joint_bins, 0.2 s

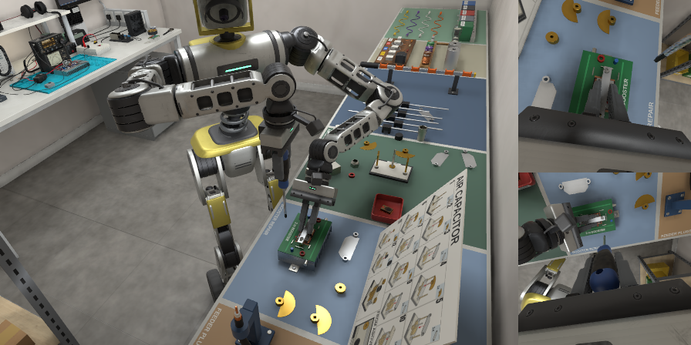R joints 101 17 -88 90 -80 95 -151, 432 -17 275, 0 0 -100, 71 -71 0, 33. L joints 52 41 -80 113 -141 51 30, 441 37 67, 43 -47 -77, -74 -67 0, 13. Torso joints 446. Base. Camera 1045 -276 772, -76 25 -60, 37 93 -7

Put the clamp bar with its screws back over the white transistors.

128 128 128 128 128 128 128 53 127 128 128 129 127 128 129 0 128 128 128 128
